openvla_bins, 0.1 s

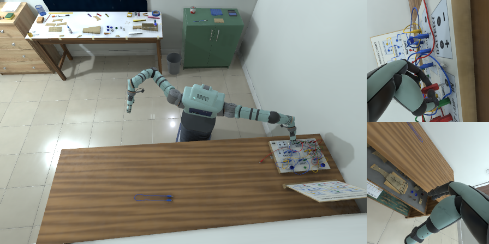R -417 -121 1434, -19 46 87, -21 84 -49, 81, tips 13 -10 103, 18 89 104, 3 90 105. L 938 169 1495, 66 59 47, 32 -78 53, 3, tips 15 -26 90, 17 -45 92, 5 -38 53. Base. Camera 1389, 5 -50 -86

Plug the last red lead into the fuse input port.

128 128 128 128 128 128 255 128 128 128 128 128 128 128 128 128 129 130 129 128 128 128 0 128 128 128 128 128 128 128 128 128 128 128 128
